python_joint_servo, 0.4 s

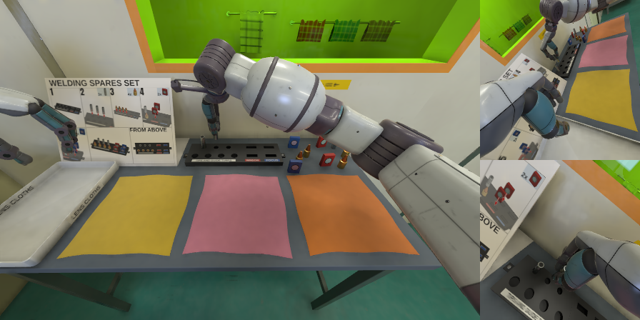R joints 118 20 -68 99 49 -92 59, 807 100 105, 0 0 -100, 98 19 0, 6, tips 22 44 153, 30 69 154, 6 72 154. L joints 116 94 -59 117 115 -73 -24, 567 448 181, 0 0 -100, -66 75 0, 50, tips 21 -23 153, 30 -93 155, 5 -93 154. Torso joints 244. Base. Head 0 40. Camera 273 1 401, 77 0 -64, 0 -100 0
right.servo_j([2.052, 0.342, -1.184, 1.730, 0.864, -1.606, 1.032])
right.gripper.move(0.006)
right.move_thumb(0.022, 0.044, 0.153)
right.move_index(0.030, 0.069, 0.154)
right.move_middle(0.006, 0.072, 0.154)
left.servo_j([2.030, 1.636, -1.029, 2.038, 1.999, -1.277, -0.417])
left.gripper.move(0.050)
left.move_thumb(0.021, -0.023, 0.153)
left.move_index(0.030, -0.093, 0.155)
left.move_middle(0.005, -0.093, 0.154)
torso.move(0.244)
base.move(0.000, 0.000, 0.000)
head.move(0.002, 0.700)

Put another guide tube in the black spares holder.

right.servo_j([2.007, 0.344, -1.202, 1.741, 0.817, -1.576, 1.045])
right.gripper.move(0.000)
right.move_thumb(0.023, 0.056, 0.149)
right.move_index(0.029, 0.062, 0.151)
right.move_middle(0.006, 0.067, 0.152)
left.servo_j([2.030, 1.637, -1.030, 2.038, 2.000, -1.276, -0.418])
